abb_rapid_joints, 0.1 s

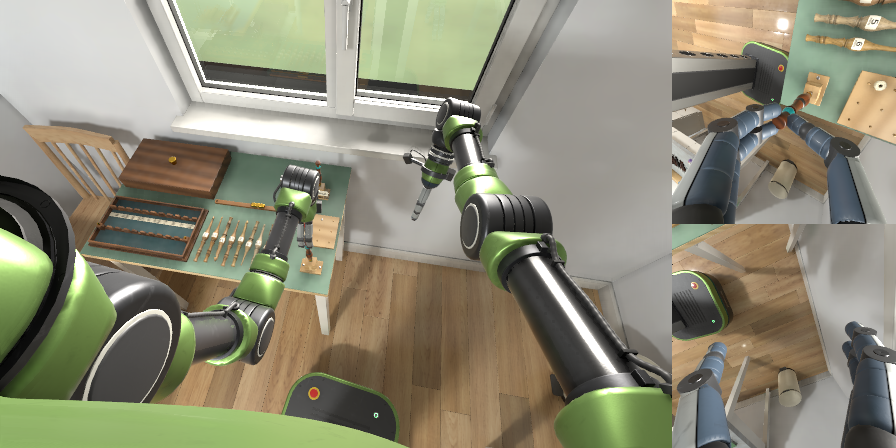R joints -13 55 26 14 -113 23, 681 -56 287, 9 1 -100, 99 -14 9, 126, tips 0 -75 146, 12 74 147, -12 74 147. L joints 2 9 88 -3 -81 -169, 493 229 188, -41 -10 -91, 88 20 -42, 6, tips 0 11 145, 12 -12 146, -12 -13 146. Torso joints 824. Camera 100 21 1034, 48 15 -86, 29 -96 0
T_ROB_R: MoveAbsJ [-13.2,55.3,26.4,14.4,-113.5,22.9], vmax, fine, tool0;
T_ROB_R: g_MoveTo 126.1;
T_ROB_R: Set_thumb [0.0,-74.8,145.6];
T_ROB_R: Set_index [11.5,73.6,146.7];
T_ROB_R: Set_middle [-11.5,73.6,146.7];
T_ROB_L: MoveAbsJ [2.0,8.8,87.5,-2.7,-81.3,-169.0], vmax, fine, tool0;
T_ROB_L: g_MoveTo 6.1;
T_ROB_L: Set_thumb [0.0,11.1,145.0];
T_ROB_L: Set_index [11.5,-11.6,146.4];
T_ROB_L: Set_middle [-11.5,-12.7,146.2];
Set_torso [824.5];

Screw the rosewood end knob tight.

T_ROB_L: MoveAbsJ [2.1,8.8,87.5,-2.6,-81.4,-168.9], vmax, fine, tool0;
T_ROB_L: g_MoveTo 0.0;
T_ROB_L: Set_thumb [0.0,8.7,144.5];
T_ROB_L: Set_index [11.5,-9.9,145.8];
T_ROB_L: Set_middle [-11.5,-10.6,146.1];
